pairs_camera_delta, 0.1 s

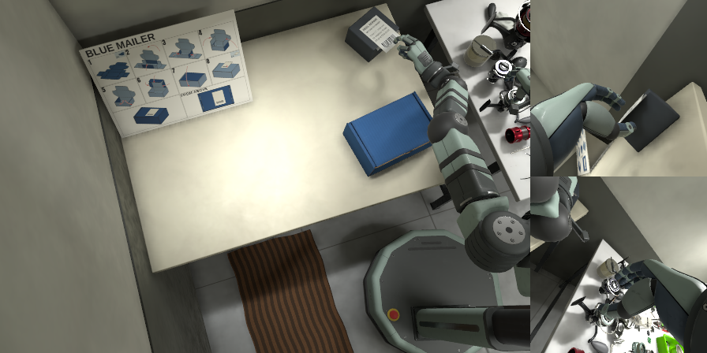R 693 -246 1269, 0 15 99, -4 -99 15, 51, tips 13 8 104, 18 71 105, 3 71 106, -11 71 102. L 413 -396 1375, -53 -38 76, 41 66 63, 33, tips 13 -17 104, 20 -62 105, 5 -62 105, -8 -34 55. Base. Camera 1291, -1 -28 -96

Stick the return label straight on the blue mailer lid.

R: position x=+0 y=+0 z=+0 grip=+1 thumb thumb_x=+0 thumb_y=+0 thumb_z=+0 index index_x=+0 index_y=+0 index_z=+0 middle middle_x=+0 middle_y=+0 middle_z=+0 ring ring_x=+0 ring_y=+0 ring_z=+0 | L: position x=-8 y=-8 z=+4 rotation rx=+0.2 ry=+0.3 rz=-0.1 grip=+1 thumb thumb_x=+0 thumb_y=+0 thumb_z=+0 index index_x=+0 index_y=+0 index_z=+0 middle middle_x=+0 middle_y=+0 middle_z=+0 ring ring_x=+0 ring_y=+0 ring_z=-1 | base forward=+0 left=+0 turn_left=+0.0
